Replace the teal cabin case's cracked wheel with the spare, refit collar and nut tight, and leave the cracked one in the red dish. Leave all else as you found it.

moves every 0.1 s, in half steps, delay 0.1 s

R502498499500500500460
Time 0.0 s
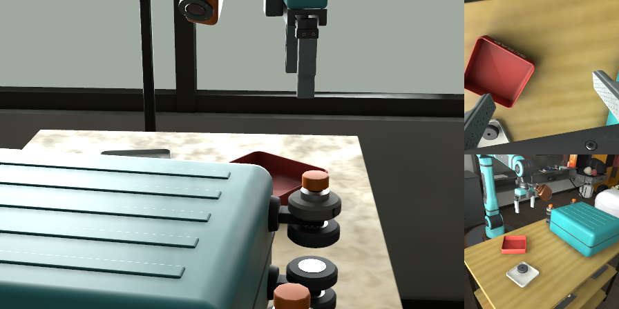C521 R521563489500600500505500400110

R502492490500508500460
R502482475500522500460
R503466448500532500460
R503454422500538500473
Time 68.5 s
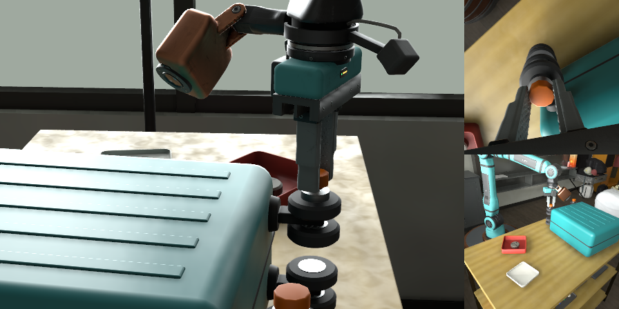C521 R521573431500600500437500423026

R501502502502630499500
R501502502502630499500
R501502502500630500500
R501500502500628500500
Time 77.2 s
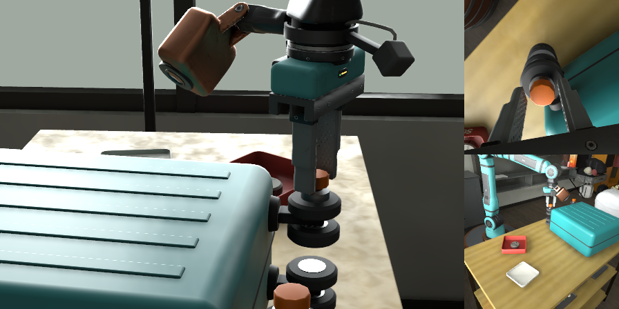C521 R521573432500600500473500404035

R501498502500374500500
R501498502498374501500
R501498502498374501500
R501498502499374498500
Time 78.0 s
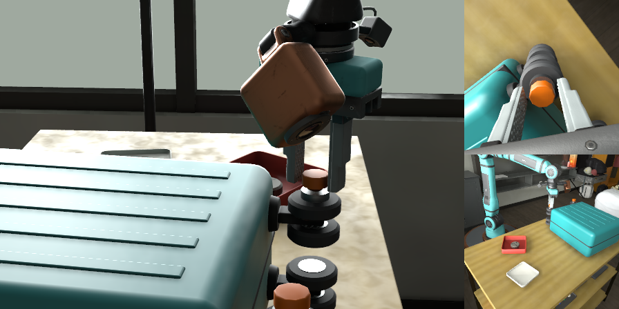C521 R521574432500600500593500463035

R503498500500374500500
R501498502500372500500
R501498502500374500500
R501498502500380500500
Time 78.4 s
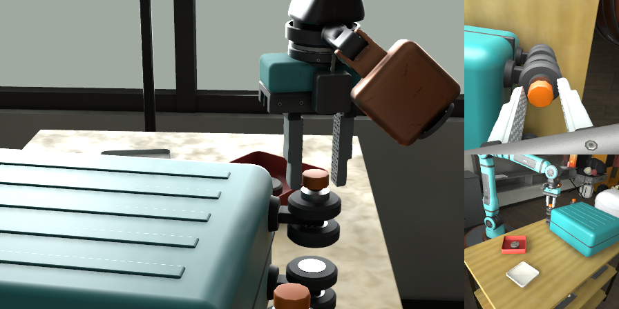C521 R521574432500600500592500539035

R500498500500416500500
hold
hold
R503498500502500499464
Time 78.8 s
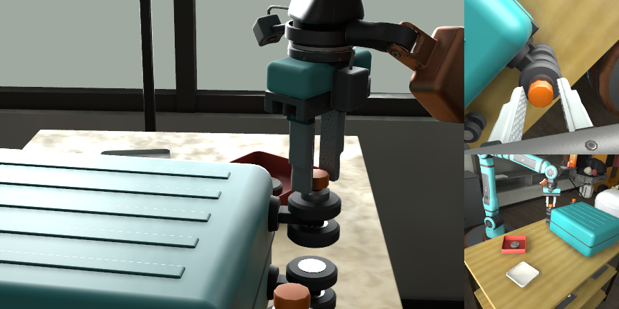C521 R521574432500600500565500576035

hold
hold
hold
hold
hold
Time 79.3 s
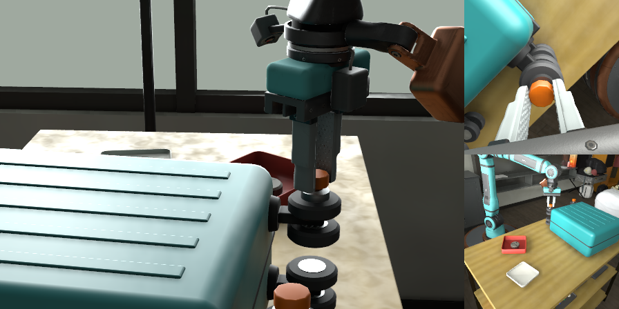C521 R521574431500600500565500576026

R504498502500544500500
R504498502500586500500
R504498502500620500500
R504498502500626500500
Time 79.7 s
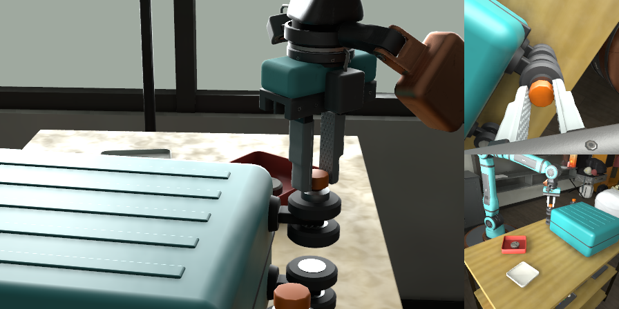C521 R521574431500600500590500544026

R504498502500628500500
R504498502500628500500
R504498502500628500500
R504498502500628500500
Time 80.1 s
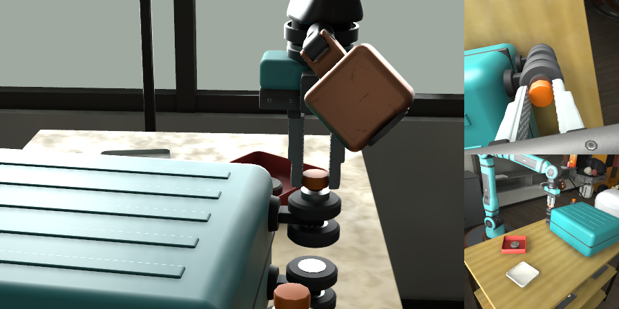C521 R521574431500600500595500468026

R504498502500628500500
R504498502500628500500
R504496502500628500500
R504496502500630500500
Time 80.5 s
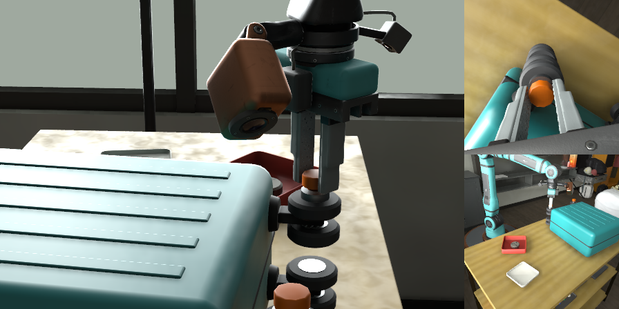C521 R521574431500600500536500407026

R504496502500630500500
R504496502500628500500
R504496502500628500500
R504496502500628500500
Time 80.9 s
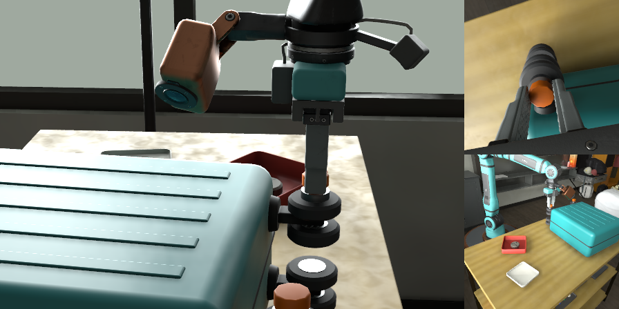C521 R521574431500600500460500408026

R504496502500628500500
R504496502500628500500
R504496502500628500500
R504496502500628500500
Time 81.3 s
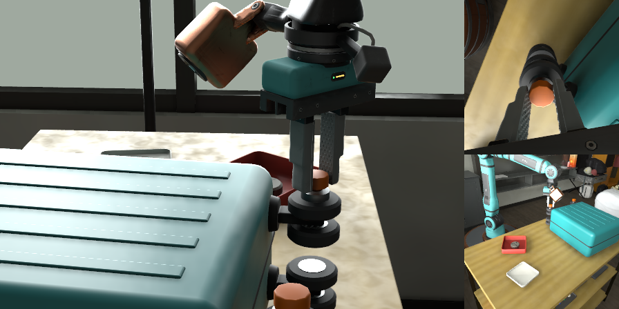C521 R521574431500600500411500454026

R503496503500628500500
R503496503500630500500
R503496503500630500500
R503496503500628500500
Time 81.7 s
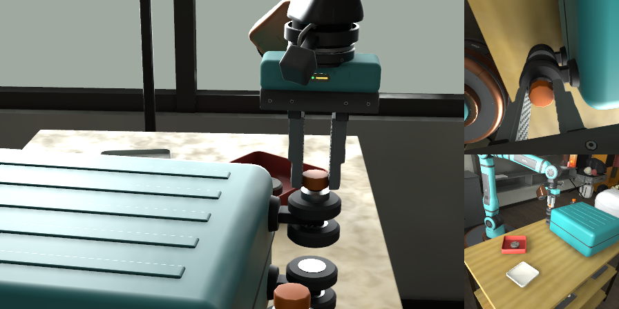C521 R521574431500600500405500530026

R504496502500628500500
R504496502500622500500
R504496502500586500500
R504496502500544500510
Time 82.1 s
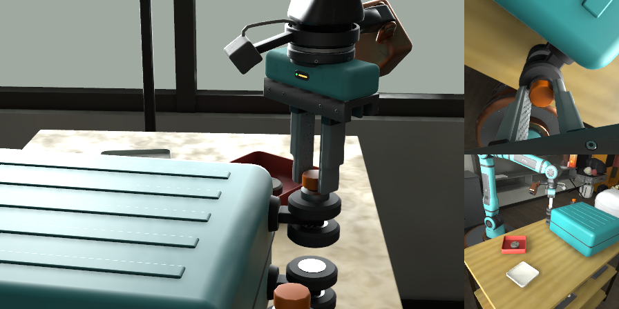C521 R521574431500600500450500587026

R504496502500512500509
hold
hold
R500498500500492500500
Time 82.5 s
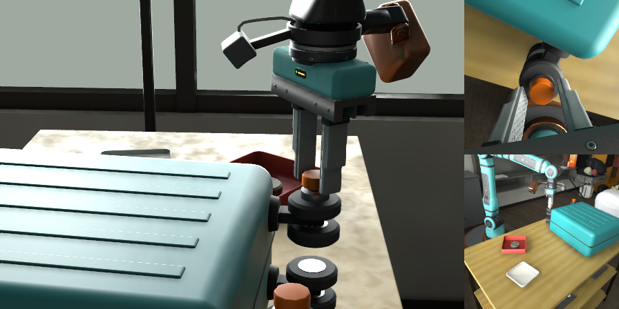C521 R521574432500600500452500588035

R501498502500454500500
R501498502500410500500
R501498502500378500500
R501498502500368500500
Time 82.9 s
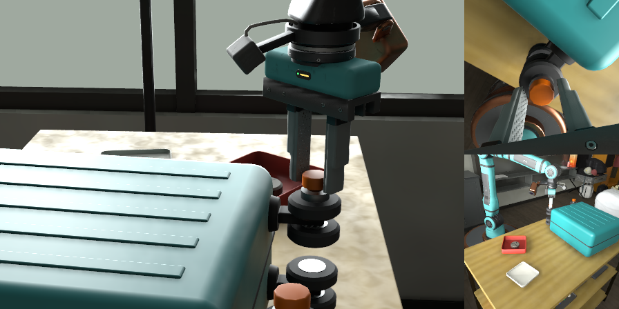C521 R521574432500600500420500559035

R503498500500366500500
R503498500500364500500
R503498500501364502500
R501498502501364502500
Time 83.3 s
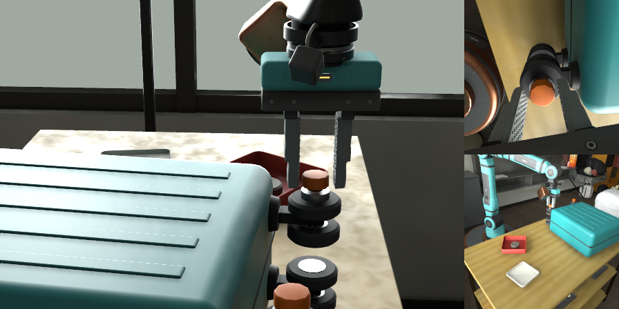C521 R521574431501600500402501481035

R501498502498364501500
R501498502498366501500
R501498502498366501500
R503498500500366500500
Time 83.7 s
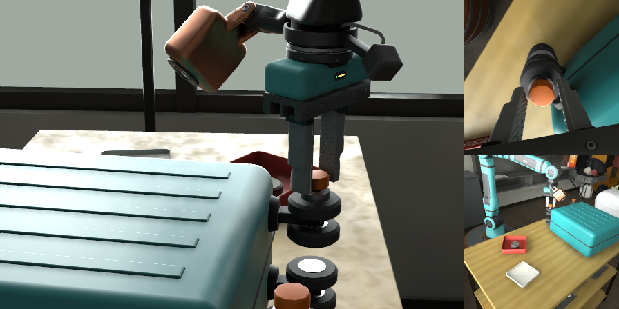C521 R521574432500600500448500414035

R503498500500364500500
R501498502500364500500
R501498502498364501500
R501498502498366501500
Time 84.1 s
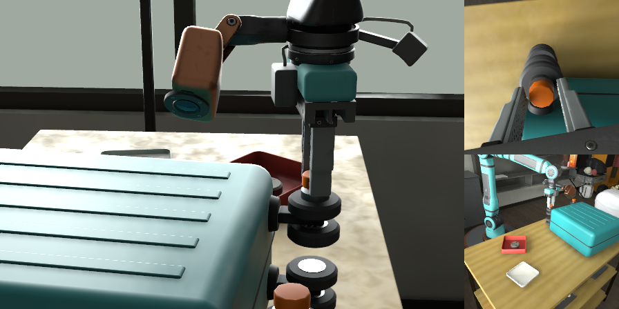C521 R521574431500600501539501408035

R501498502499366498500
R501498502499372498500
R501498502499410498500
hold
